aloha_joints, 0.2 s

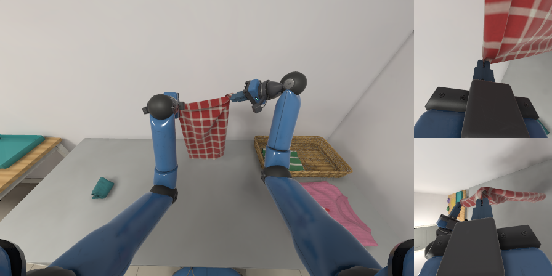R joints 7 55 102 50 -104 36, 679 -121 1326, 56 68 -47, 18 -66 -73, 2. L joints -11 45 118 -10 -100 -87, 681 134 1292, 89 -1 -45, -45 1 -89, 3. Torso joints 667. Base. Head 0 42. Camera 114 0 1600, 74 0 -67, 0 -100 0
[-0.197, 0.782, 2.064, -0.172, -1.748, -1.523, 0.03, 0.119, 0.963, 1.778, 0.872, -1.822, 0.635, 0.02, 0.667, 0.000, 0.000, 0.000, 0.000, 0.734]

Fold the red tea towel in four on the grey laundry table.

[-0.200, 0.776, 2.081, -0.175, -1.760, -1.525, 0.00, 0.124, 0.958, 1.787, 0.892, -1.826, 0.798, 0.03, 0.668, 0.000, 0.000, 0.000, 0.000, 0.736]
